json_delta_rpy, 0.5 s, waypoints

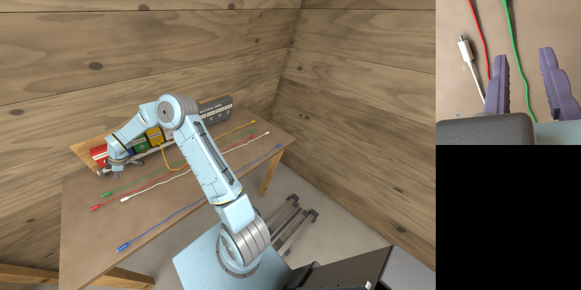R 594 280 99, 5 43 -90, 99 -11 0, 27. Base. Camera 6 136 665, 58 -43 -69, -60 -80 0

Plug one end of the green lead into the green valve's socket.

{"arm": {"position": {"x": -5.6, "y": 63.5, "z": -56.8}, "rotation": {"roll": 0.0, "pitch": 0.4, "yaw": 2.7}}}
